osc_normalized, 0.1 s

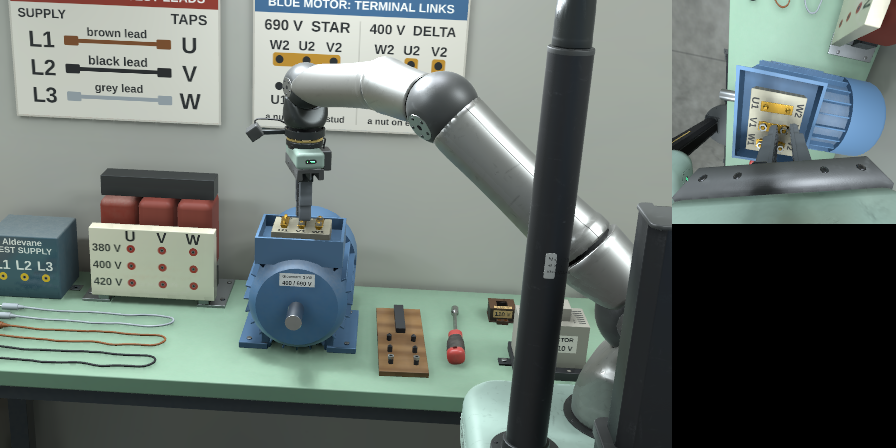R 441 489 242, 0 0 -100, 96 28 0, 17. Camera -1182 352 800, 94 5 -34, 6 -100 4

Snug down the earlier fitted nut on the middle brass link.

[-0.030, 0.000, 0.040, 0.000, 0.000, 0.132, 0.70]
